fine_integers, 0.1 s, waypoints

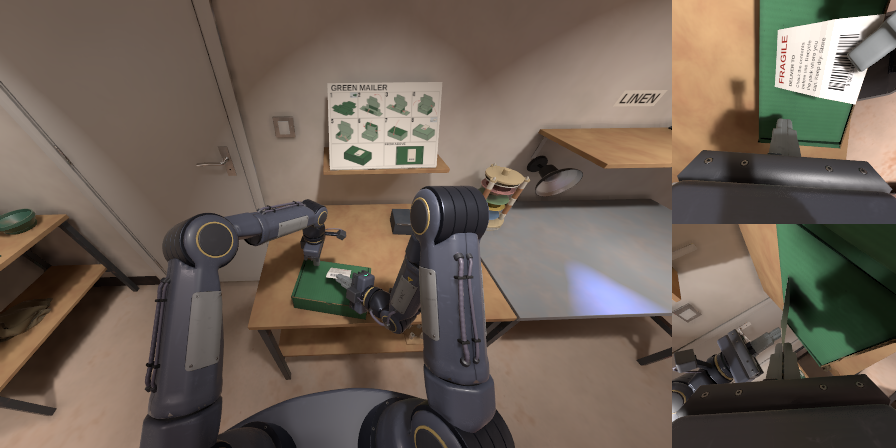R 464 -81 148, 77 54 -34, -48 15 -87, 0. L 556 -10 129, 0 0 -100, -95 30 0, 0. Base. Camera 56 -12 767, 73 -10 -68, -13 -99 0
46435,-8078,14793,-14970,12209,-3750,24,55633,-1004,12942,18614,-25284,-33,0,0,0,0

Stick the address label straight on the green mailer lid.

45946,-7935,13622,-14965,12199,-3763,0,54416,-4800,12966,18557,-25292,-18,0,20,-25,0
